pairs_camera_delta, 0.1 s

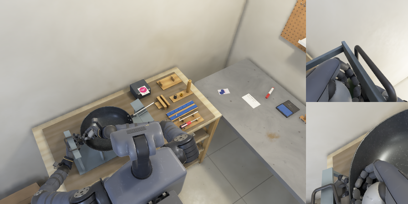R -412 209 1486, -82 54 16, -13 -47 87, 0, tips 17 35 106, 19 54 108, 6 44 74, -10 40 66, -21 39 60. L -414 207 1486, 82 -57 2, 52 75 -40, 0, tips 17 -36 105, 19 -55 107, 7 -44 65, -10 -43 57, -22 -41 52. Base. Camera 1478, 2 -62 -78

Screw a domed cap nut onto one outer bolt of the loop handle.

R: position x=+0 y=+0 z=+0 rotation rx=-1.0 ry=+0.7 rz=+0.2 grip=+1 thumb thumb_x=+0 thumb_y=+0 thumb_z=-1 index index_x=-1 index_y=+0 index_z=-1 middle middle_x=+0 middle_y=+0 middle_z=+0 ring ring_x=+0 ring_y=+0 ring_z=-1 little little_x=+0 little_y=+0 little_z=+0 | L: position x=+0 y=+0 z=+0 rotation rx=-0.1 ry=-0.1 rz=+0.0 grip=+1 thumb thumb_x=+1 thumb_y=-3 thumb_z=-1 index index_x=+1 index_y=+4 index_z=-2 middle middle_x=+0 middle_y=+0 middle_z=+0 ring ring_x=+0 ring_y=+0 ring_z=+0 little little_x=+0 little_y=+0 little_z=+0 | base forward=+0 left=+0 turn_left=+0.0
